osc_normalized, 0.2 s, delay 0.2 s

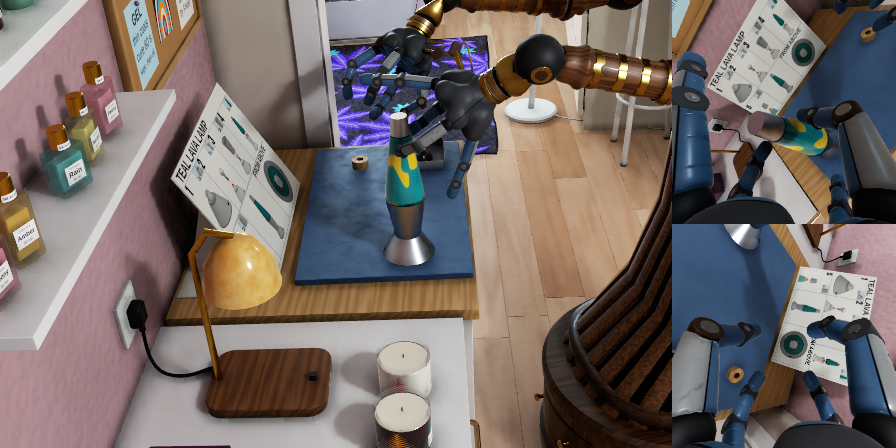R 642 -168 204, 65 41 -64, 74 -53 42, 94, tips 0 -57 178, 57 0 179, 0 57 179, -57 0 178. L 625 121 261, 73 -38 -57, -46 -89 0, 59, tips 0 39 178, 132 0 169, 0 -40 178, -132 0 169. Base. Camera 887 1554 993, -7 -85 -53, -98 14 -10

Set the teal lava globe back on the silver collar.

[0.000, 0.000, 0.000, 0.000, 0.000, 0.000, 0.04, 0.000, 0.000, 0.000, 0.000, 0.000, 0.000, 0.000, 0.000, 0.000, 0.000, 0.000, 0.000, -0.116, 0.073, 0.088, 0.000, 0.000, 0.000, 0.28, 0.000, 0.000, 0.000, 0.010, 0.000, -0.008, 0.000, 0.000, 0.000, -0.010, 0.000, -0.008, 0.000, 0.000, 0.000]
